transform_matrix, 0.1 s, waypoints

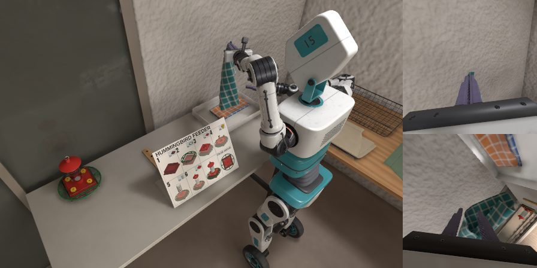R 533 -160 264, 84 54 1, -49 77 -41, 45. L 578 -20 522, 85 -50 -14, -51 -86 0, 3. Base. Camera -314 923 1120, 56 -46 -69, -64 -77 0
right matrix: 0.234 -0.491 0.839 0.533 -0.339 0.768 0.544 -0.160 -0.911 -0.412 0.014 0.264; gripper: 0.045
left matrix: 0.122 -0.506 0.854 0.578 -0.071 -0.862 -0.501 -0.020 0.990 0.000 -0.141 0.522; gripper: 0.003
base: 0.000 0.000 0.000

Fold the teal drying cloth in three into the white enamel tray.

right matrix: 0.300 -0.392 0.870 0.537 -0.338 0.809 0.481 -0.139 -0.892 -0.438 0.110 0.270
left matrix: 0.126 -0.424 0.897 0.592 -0.058 -0.906 -0.420 -0.015 0.990 0.001 -0.139 0.522; gripper: 0.000
